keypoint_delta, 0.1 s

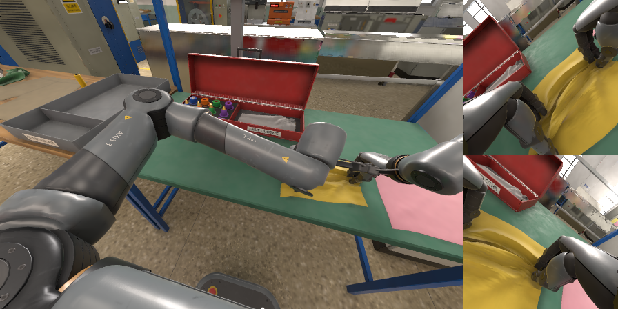R 386 401 287, 0 100 5, 27 -5 96, 1, tips 21 38 123, 24 56 125, 6 56 125, -13 40 67. L 211 399 302, -1 100 -7, -26 -7 -96, 49, tips 14 9 123, 24 -58 126, 6 -55 124, -13 -41 62. Base. Head 14 46. Camera 418, 0 72 70, 100 0 0

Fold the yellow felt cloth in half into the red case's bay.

R501502501501500505498501496t502507498i500499500m500500500r500500500 L500503493499500502497500493t500501500i500503499r500500499 B500500500
